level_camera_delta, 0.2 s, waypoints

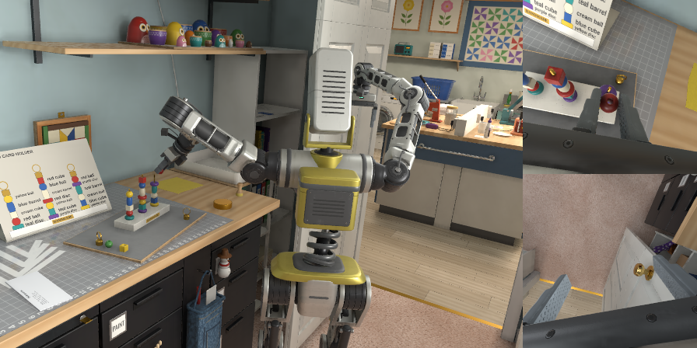R 408 325 1891, 0 100 0, -100 0 1, 110. L -350 529 1749, -62 75 23, 35 0 94, 24. Base. Camera 719, 2 29 96, 100 -7 0

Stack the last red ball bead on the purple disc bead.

R501501500 L495499501500500501476 B500500500
